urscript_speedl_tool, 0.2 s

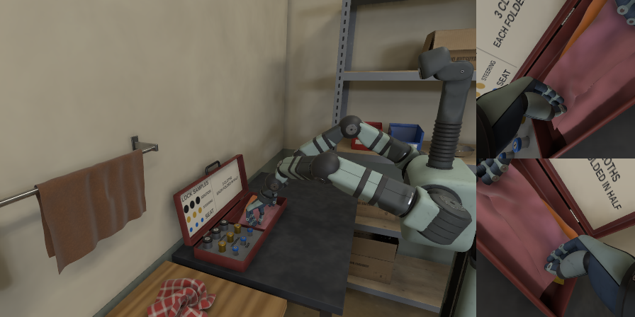R 143 593 1159, 14 99 -6, -92 15 36, 2, tips 13 32 104, 18 47 105, 3 47 105, -10 48 102. L 68 592 1001, 14 99 -6, 92 -15 -37, 3, tips 13 -32 105, 17 -48 105, 4 -47 105, -11 -47 103. Base. Camera 616, -1 30 95, 100 2 0

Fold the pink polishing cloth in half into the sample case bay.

speedl(in_tool([0.003, -0.023, 0.003, 0.04, -0.02, 0.00]), a=5) # right
rq_move(247) # right
set_thumb([0.000, 0.000, 0.000]) # right
set_index([0.000, 0.000, 0.000]) # right
set_middle([0.000, 0.000, 0.000]) # right
set_ring([0.000, 0.000, 0.000]) # right
speedl(in_tool([0.003, 0.021, -0.001, -0.03, 0.02, 0.01]), a=5) # left
rq_move(245) # left
set_thumb([0.000, 0.000, 0.000]) # left
set_index([0.005, 0.005, 0.000]) # left
set_middle([0.000, 0.000, 0.000]) # left
set_ring([0.000, 0.000, 0.000]) # left
set_base([0.000, 0.000, 0.00])
